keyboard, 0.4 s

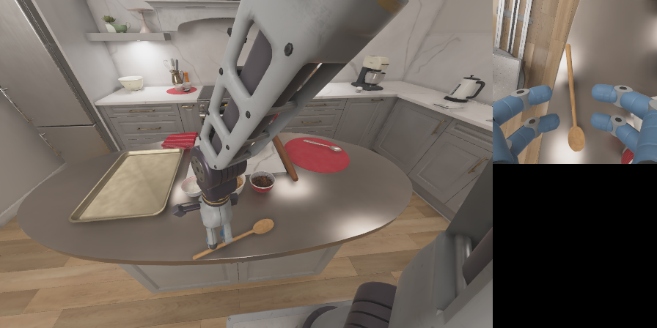R -91 422 250, -17 98 9, -37 -14 92, 41, tips 18 -31 131, 18 26 131, -18 26 131, -18 -26 131. Base. Head -5 38. Camera 564, 0 62 78, 100 0 0

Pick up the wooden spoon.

> a2 f63 w1 i1 q3 l2 x9 thumb 0 5 -1 index 0 -2 0 middle 0 -2 0 ring 0 2 0
